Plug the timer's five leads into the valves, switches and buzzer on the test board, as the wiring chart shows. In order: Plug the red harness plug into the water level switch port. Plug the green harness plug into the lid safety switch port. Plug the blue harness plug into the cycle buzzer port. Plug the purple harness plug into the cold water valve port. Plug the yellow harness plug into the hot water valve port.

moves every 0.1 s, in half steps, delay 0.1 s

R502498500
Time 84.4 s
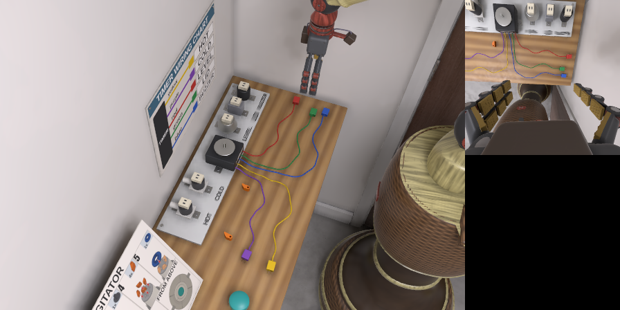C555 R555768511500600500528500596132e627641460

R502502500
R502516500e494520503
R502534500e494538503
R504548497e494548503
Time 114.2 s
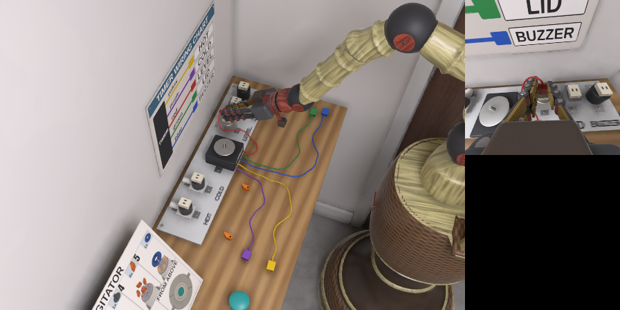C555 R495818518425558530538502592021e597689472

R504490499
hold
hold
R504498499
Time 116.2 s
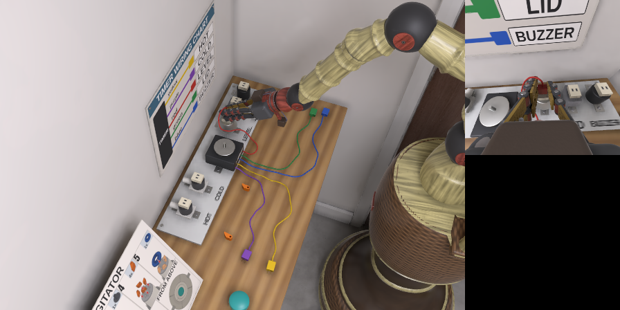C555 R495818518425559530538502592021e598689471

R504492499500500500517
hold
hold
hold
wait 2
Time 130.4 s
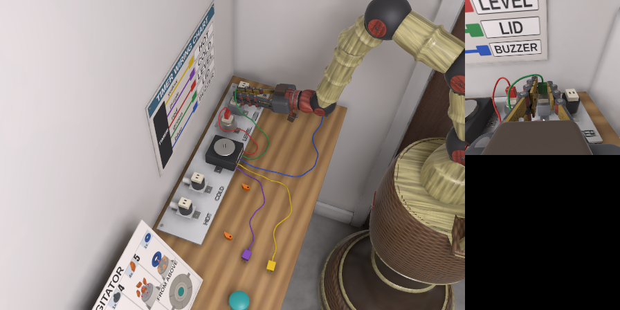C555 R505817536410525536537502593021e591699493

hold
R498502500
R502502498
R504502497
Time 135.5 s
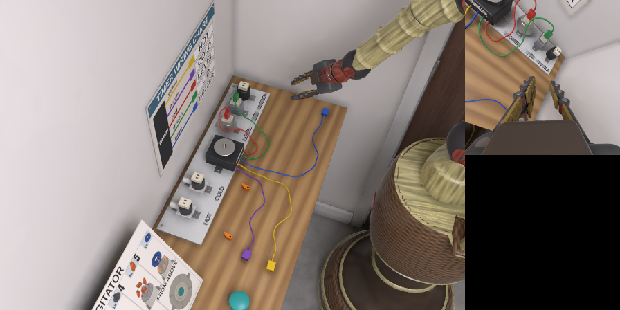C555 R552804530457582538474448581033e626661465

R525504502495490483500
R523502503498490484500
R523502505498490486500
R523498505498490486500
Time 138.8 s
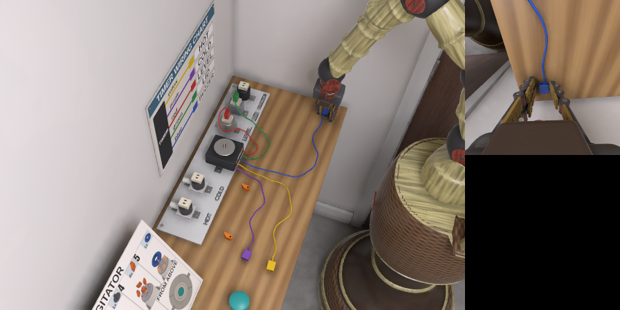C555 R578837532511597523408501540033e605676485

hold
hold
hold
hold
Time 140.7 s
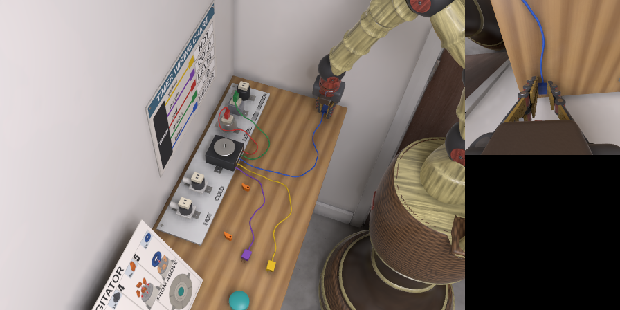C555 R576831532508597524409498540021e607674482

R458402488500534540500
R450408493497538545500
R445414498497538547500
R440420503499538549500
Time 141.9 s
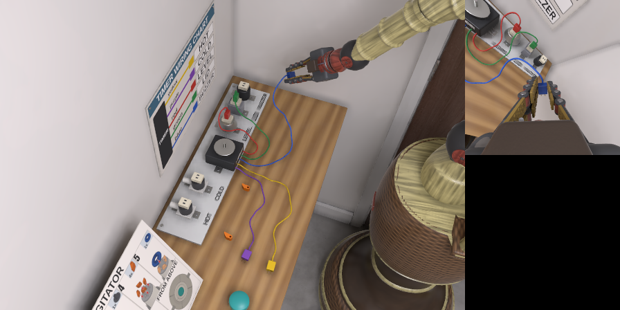C555 R543791534447571546488439579021e628658462

R477488510502512524500
R483490507501508518500
R486494504498504512500
R483496496496502513500
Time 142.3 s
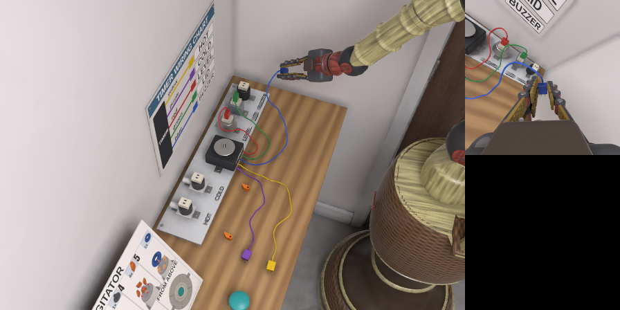C555 R539789536441564550501439579021e626659464

R484494500498504512500
R493494509500506510500
R496494513500508510500
R493496509500506510500
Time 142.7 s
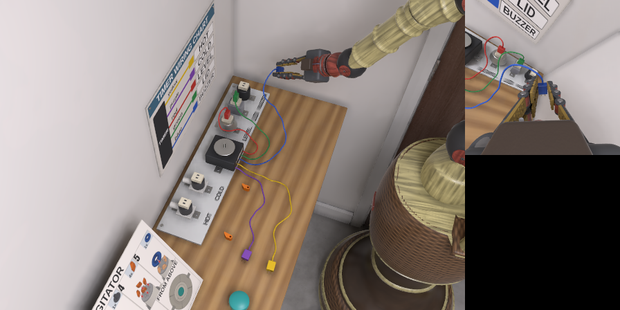C555 R536789537438560551509440580021e624661465

R491496505500506510500
R490494503500506512500
R483494511496506517500
R470500519488508528500
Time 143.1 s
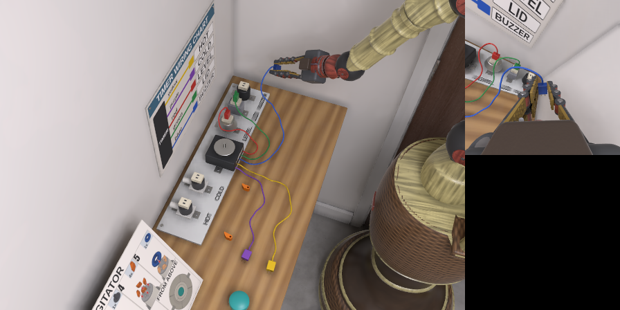C555 R533788539435554554518443580021e622662467

R458506527480510540500
R450514532473508547500
R447522536469504549500
R449540538467498552500
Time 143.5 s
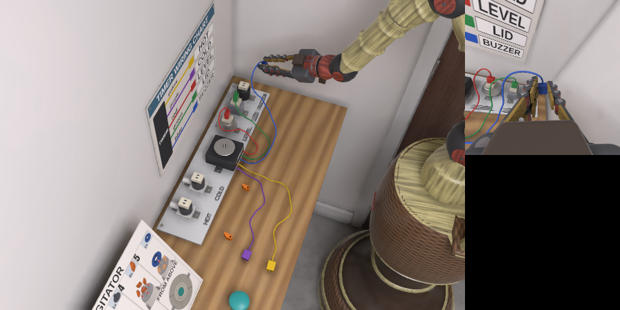C555 R523792546424542549537467587021e613670478

R451554540467494550500
R458566533470492543500
R467566525475492534500
R480556515485494519500
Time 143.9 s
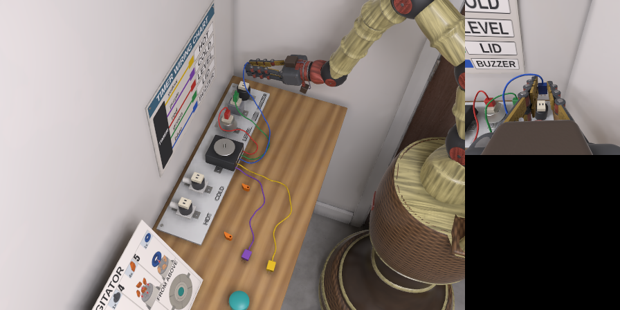C555 R513805553411527537538499592021e602689498

R491540505495498507500
R498520500
R499508496
Re532534461
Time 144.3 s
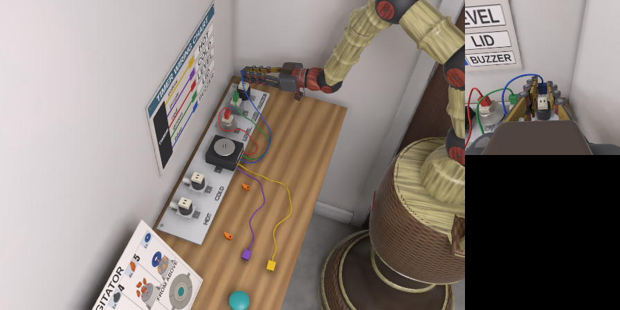C555 R511811554410525536537502593021e599696502

hold
R502498500
hold
hold
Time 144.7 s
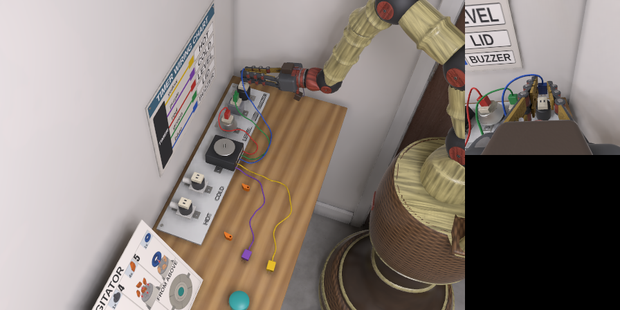C555 R511811554410525536538502593021e599696502

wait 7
R503506493
R504516489
R504518489
R503514495
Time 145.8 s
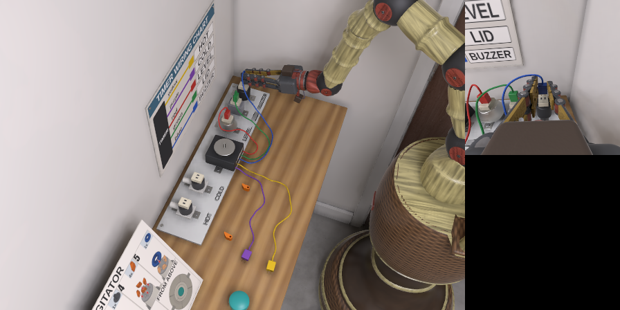C555 R512814553410525536537502593021e598697503

R502508498
R502504498
R500500498
R500500498
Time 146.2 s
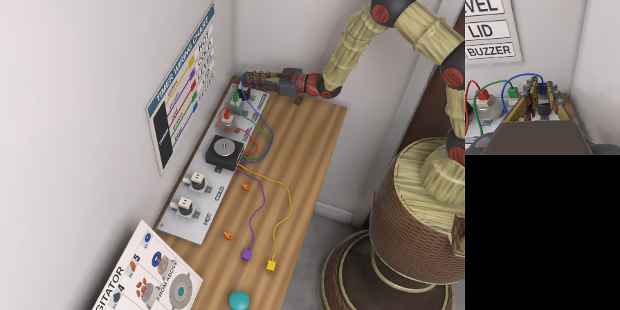C555 R512816553410525536538502593021e597700504

hold
R498500498
hold
R498500498
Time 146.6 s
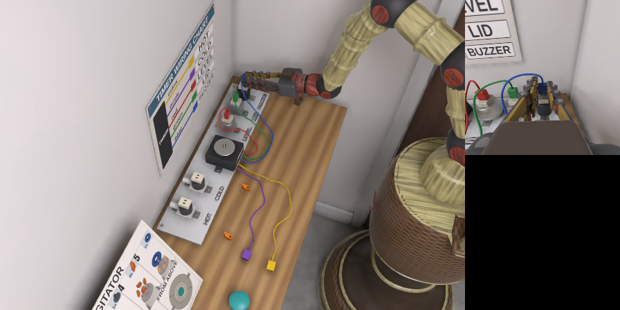C555 R511816553410525536538502593021e596700504

R502500498
R504502497
hold
hold
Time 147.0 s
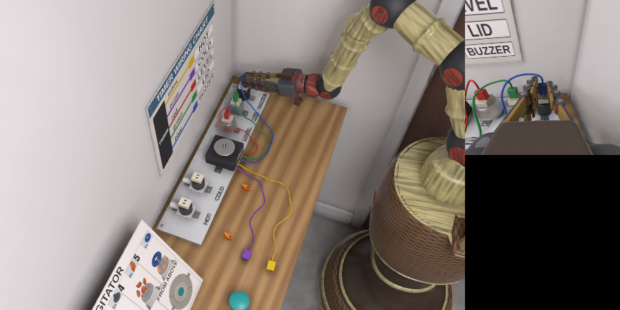C555 R511817553410524536537502593021e596700504

R503500495
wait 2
R503506495
R503510495
R503514495
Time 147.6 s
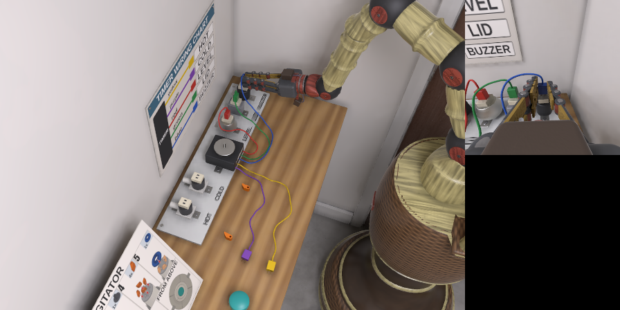C555 R511817553410524536538502593021e596701505

R503518495
R503520495
R503522495
hold
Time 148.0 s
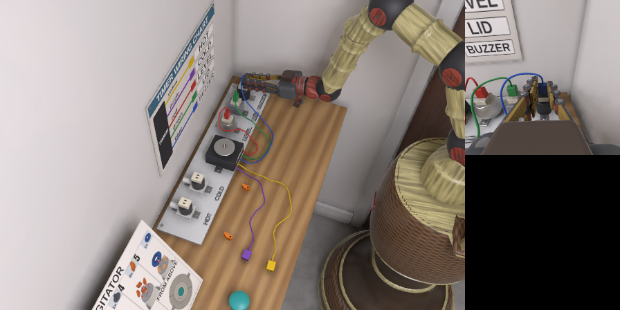C555 R511819553410523536537502593021e595703505

R503512495
R503508495
R501502496
R501496496
R501490496
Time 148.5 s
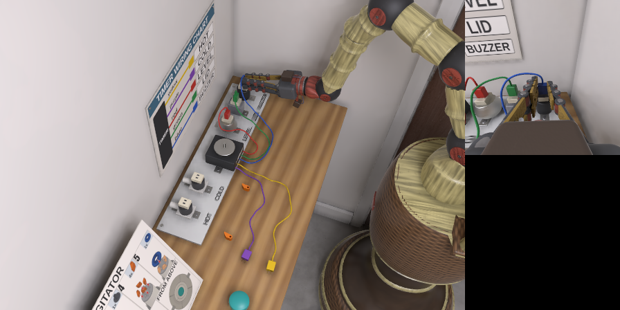C555 R511819553410524536538502593021e596702505

hold
hold
R503490495500500502517
hold
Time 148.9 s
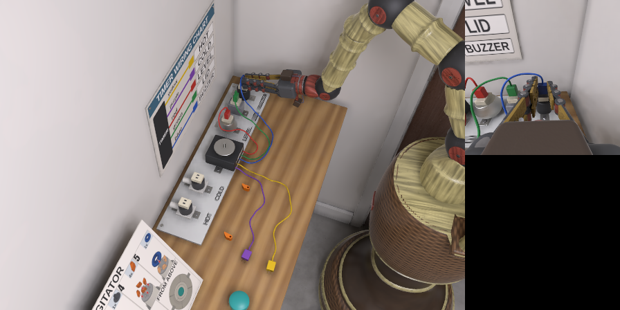C555 R511818553410526536538502593021e596701504

hold
hold
hold
hold
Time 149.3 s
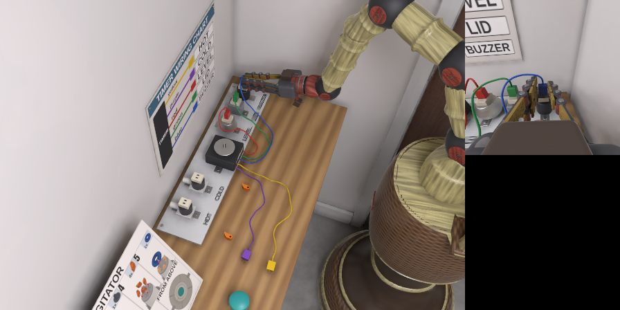C555 R511818553410525536538502593026e596701504

hold
R500498500
hold
hold
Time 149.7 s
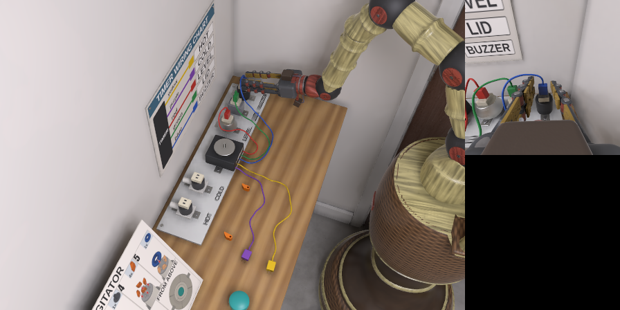C555 R511818553410525536538502593038e596701504

hold
hold
R524492488
R549484474500502500500
R567468451498506500500
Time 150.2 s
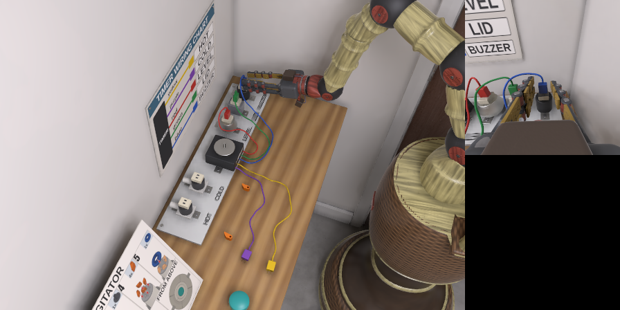C555 R516817551410525536538502592038e599699504

R568452431492506501500
R549432410478508501500
R524418395462512502500
R507412386453516499500
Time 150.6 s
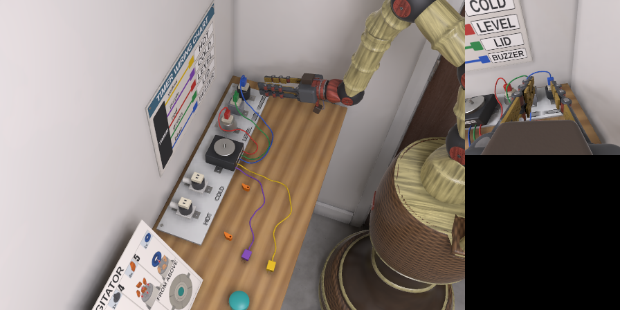C555 R527806537412529538543513589038e604688495

R500418381449518498500
R491440374447518498500
R483468365445518496500
R474492358443516495500
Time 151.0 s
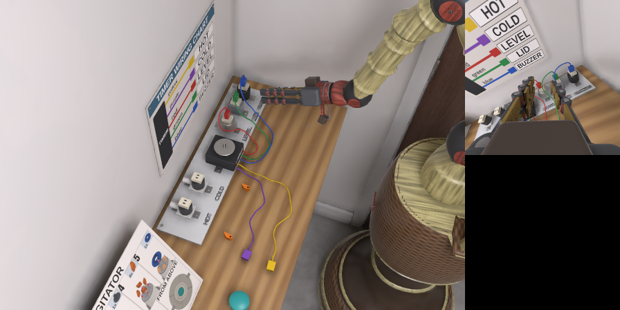C555 R526792508419547536556545569038e617664463

R470502359442514493500
R471508363442514489500
R473508366441514483500
R476506370441514475500
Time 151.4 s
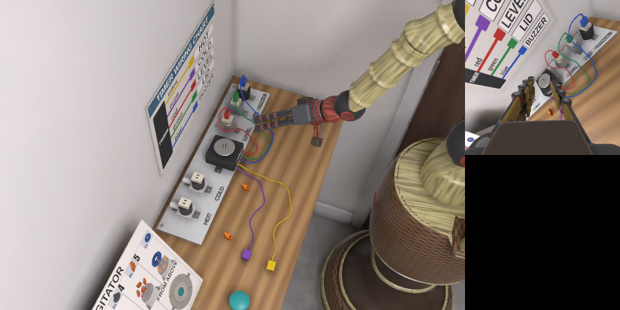C555 R520794479428565522568562539038e621659451

R478504380447514472500
R483502414464512477500
R490502449479508485500
R495500464489504492500e481496495
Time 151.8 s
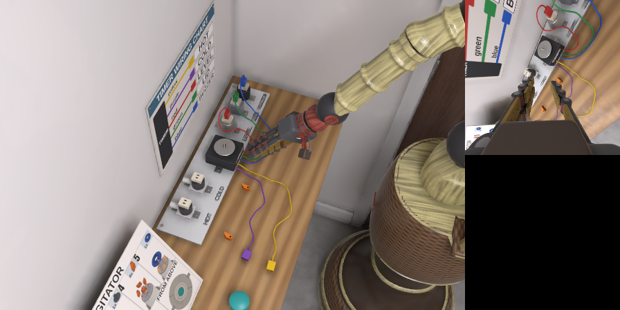C555 R517796462441580509580557516038e620657447

R497496466491504493500
R497496466491504491500
R495498468491504491500
R493496469491504491500
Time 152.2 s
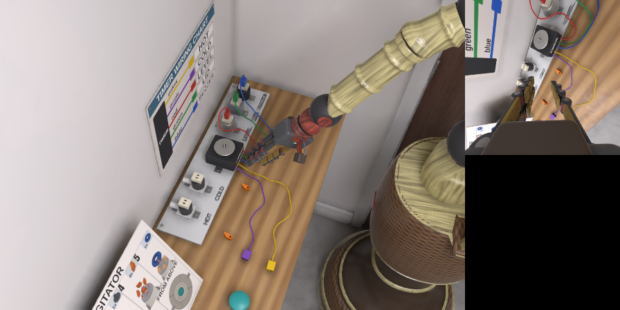C555 R516796455446584505584553510038e618656446

R495498468491506491500
R497500470493506493500
R496502458490510489500
R487506417480518477500
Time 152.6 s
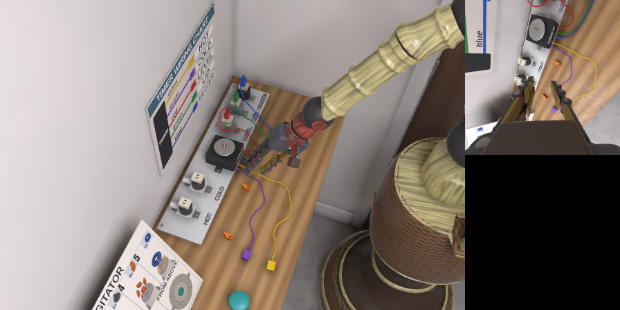C555 R514797448452588502588548503038e615656445

R478516382471526468500
R476540372464532465500
R482564381460536466500
R488586397463536467500
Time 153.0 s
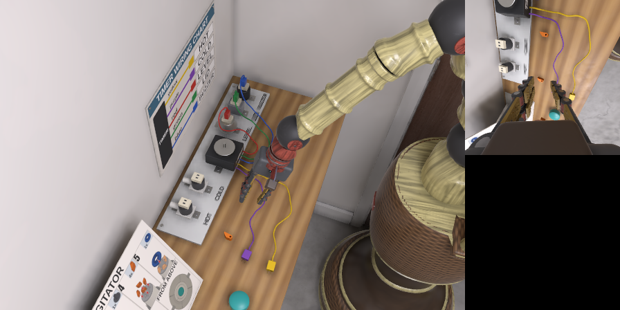C555 R510805424474596490594522474038e599662438

R493596412467530471500
R494592432477522479500
R497576452486512488500
R500554474
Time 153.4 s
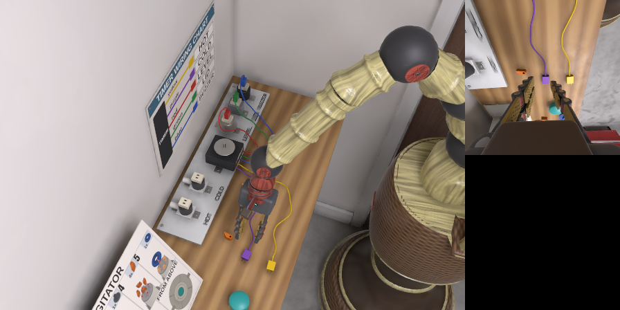C555 R508823410488597479590502457038e584672434

R500536488496500501500
R502518498
R502508500
hold
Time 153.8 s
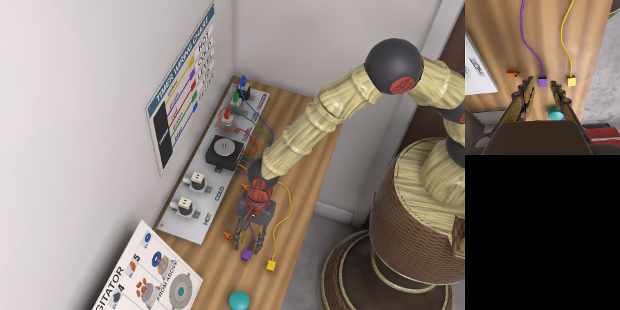C555 R508830407489597477590500457038e578679433

hold
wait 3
R503496504
hold
R503496504
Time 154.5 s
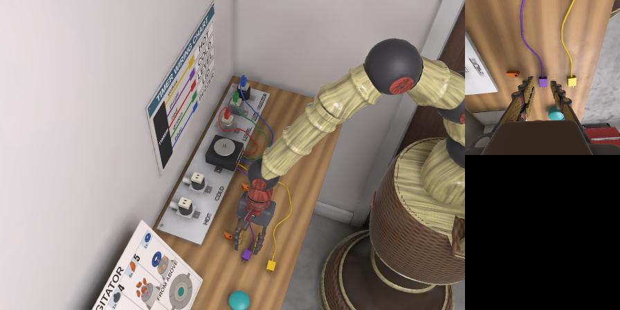C555 R508830407489597477590500457038e578679433

hold
hold
R504506499
R506516499500498500500
R506524499
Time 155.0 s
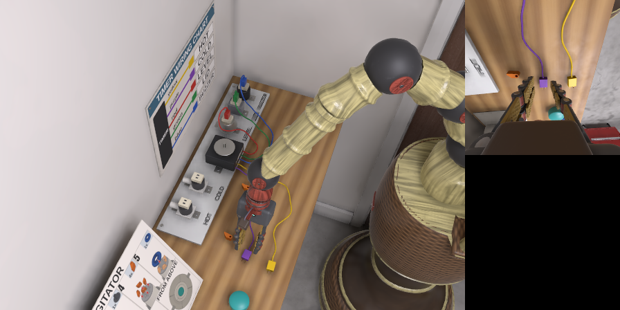C555 R508831407489597477590500457038e577679433

R502522502
R504518501
R504510501
hold
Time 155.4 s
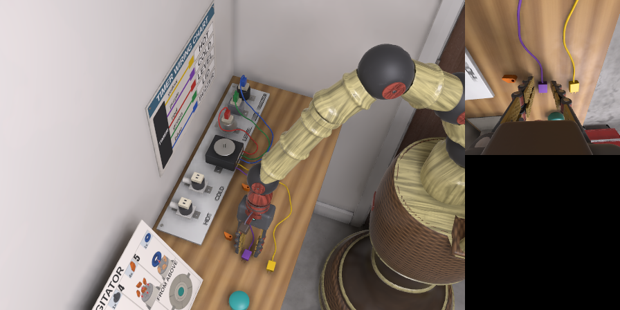C555 R508837407489597477590500457038e574682432

R502500500
R502500500500500500462
hold
hold
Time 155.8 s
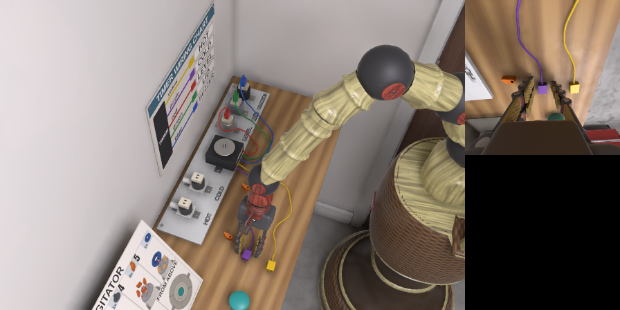C555 R508837407489597477590500457038e574682432

hold
hold
hold
R504498501
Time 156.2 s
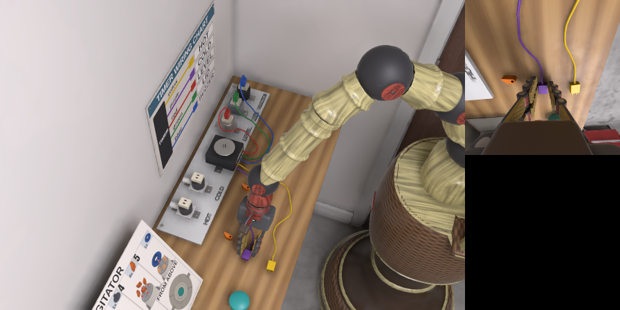C555 R508837407489597477590501457022e574683432

hold
hold
hold
R506474511498502500500
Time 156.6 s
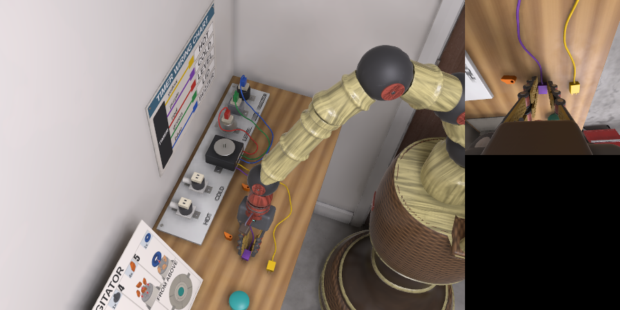C555 R508837407489597477591500458021e574683432

R510448523500504500500
R514418538500508500500
R518406552502506502500
R514404565510492513500
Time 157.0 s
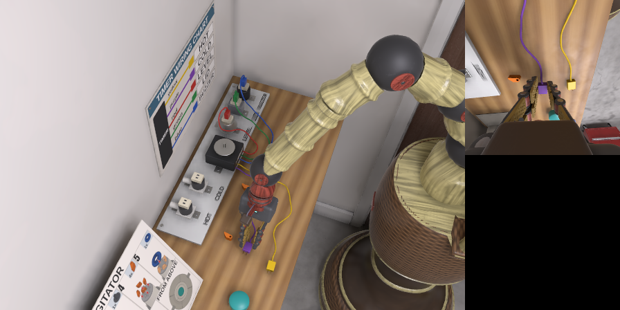C555 R510828411488597477589500455021e580676435

R507410570522476525500
R502420566533464529500
R499428563537462533500
R501434559535460533500
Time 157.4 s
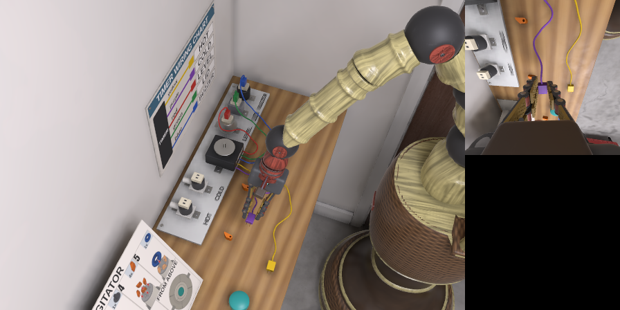C555 R511808426473596489593523473021e601662440

R506434556532460536500
R514440550528462536500
R517448542526464535500
R512456539526466535500e546486509
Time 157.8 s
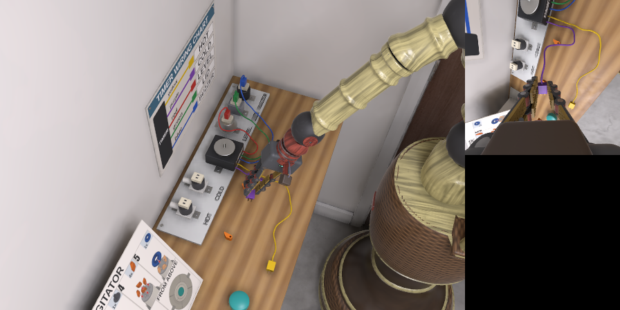C555 R512796437451587498587549506021e616655442

R502462540530466538500e530492510
R488474540534468539500e503504508
R472486539538470539500e473516506
R454498531542470536500e442526507
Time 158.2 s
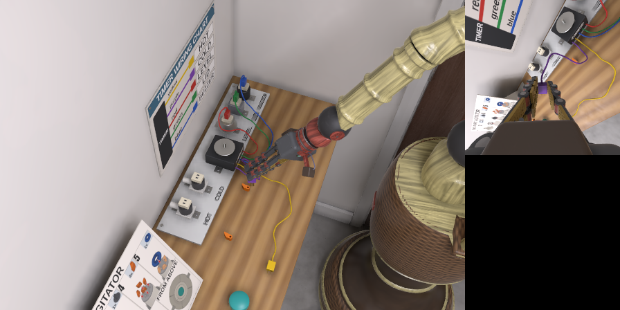C555 R511789444429571500566565538021e619655444

R442506529547472531500
R436512530553478526500
R434512530556484522500
R434514530559490517500
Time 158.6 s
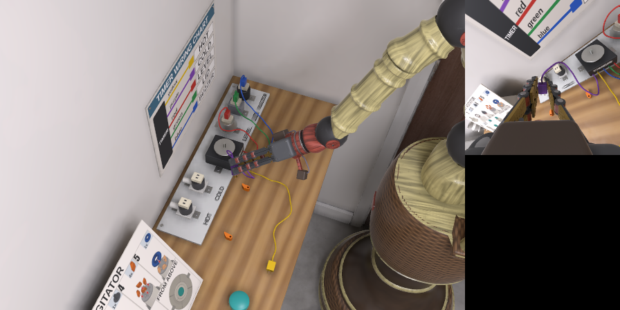C555 R498791450416553507542557571021e603663444

R432516531561496515500
R432524531563500513500
R432534531562504511500
R443548527554506510500
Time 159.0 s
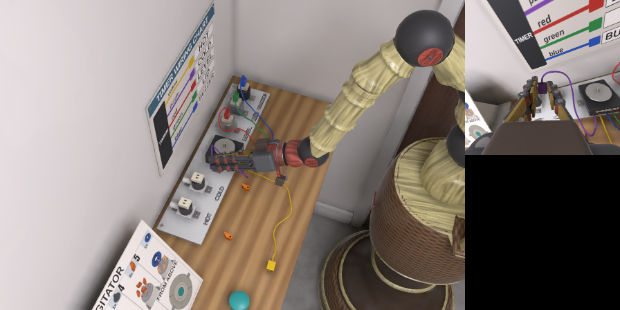C555 R483796456410537524534525591021e584676441

R461560520543506506500
R478560514529504504500
R489546506
R497530505
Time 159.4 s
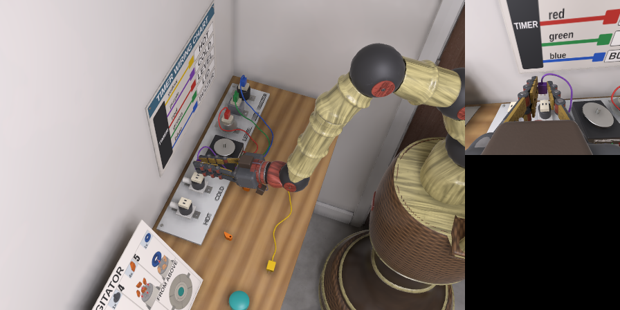C555 R475808459410525535537501593021e570691438

R500514502
R502504502
hold
hold
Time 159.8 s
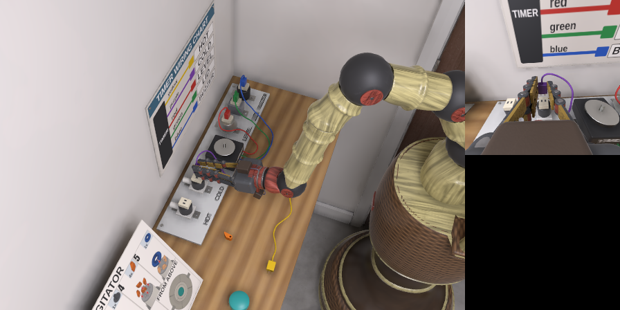C555 R475811459410525535537501593021e568693438

hold
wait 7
R504508501502500500500
R504520501
R504522499502500500500
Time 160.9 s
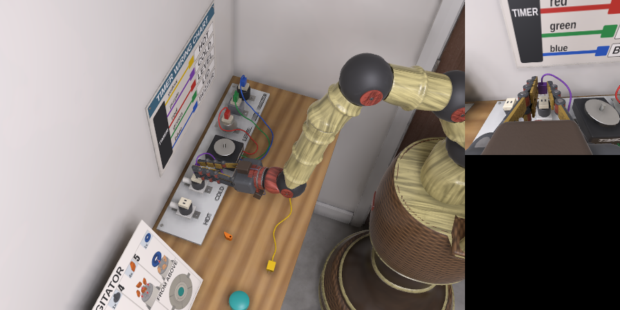C555 R475813459410526535537500593021e567695438

R502514500
R504508501
R504506501
R502502502
